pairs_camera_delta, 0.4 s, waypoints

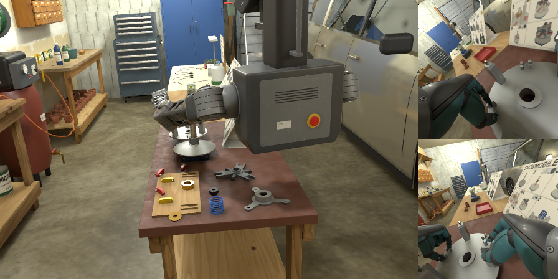R -39 -95 1983, -59 60 53, 42 -34 84, 7, tips 14 32 124, 15 63 125, 6 45 63, -10 43 56. L -190 -60 2070, 5 93 35, -22 35 -91, 12, tips 16 -26 124, 18 -62 126, 7 -45 63, -10 -42 56. Base. Camera 704, -6 -94 -34

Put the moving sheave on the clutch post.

R: position x=+0 y=-3 z=-1 rotation rx=+0.1 ry=-0.1 rz=+0.0 grip=-7 thumb thumb_x=+4 thumb_y=+24 thumb_z=-9 index index_x=+4 index_y=-22 index_z=-9 middle middle_x=+0 middle_y=+0 middle_z=+0 ring ring_x=+0 ring_y=+0 ring_z=+0 | L: position x=+0 y=-6 z=-1 rotation rx=+0.0 ry=+0.0 rz=-0.1 grip=-12 thumb thumb_x=+5 thumb_y=-24 thumb_z=-8 index index_x=+2 index_y=+23 index_z=-9 middle middle_x=+0 middle_y=+0 middle_z=+0 ring ring_x=+0 ring_y=-1 ring_z=-1 | base forward=+0 left=+0 turn_left=+0.0
